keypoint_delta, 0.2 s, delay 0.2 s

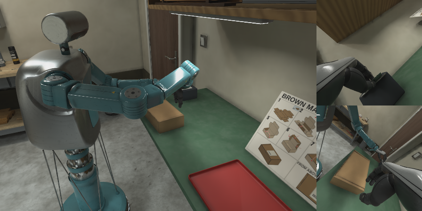R 79 471 939, -1 100 0, -17 0 99, 35, tips 15 22 124, 21 72 125, 4 72 125. L 100 560 1357, 79 62 7, -61 79 -5, 0, tips 15 -41 124, 21 -54 126, 5 -53 125. Base. Camera 1496, -2 46 89, 100 5 0

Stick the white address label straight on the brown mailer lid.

R500500500501500496499500504t500500500i500500500m500500500 L482453493500501501500501501t501486495i499513495m500506497 B500500500
